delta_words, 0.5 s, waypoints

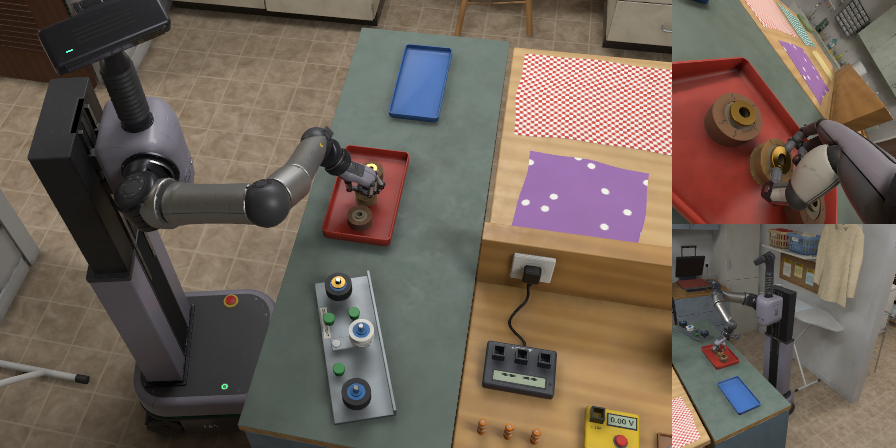R -29 1452 1171, 2 100 -1, 98 -2 -19, 14, tips 14 21 90, 14 57 91, 5 37 57, -8 34 51. Base. Camera 2381, -5 80 60, 100 7 0

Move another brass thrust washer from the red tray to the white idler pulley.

R up 19 near 5 close 14t500506498i501492497m500500497r500501497 B500500500
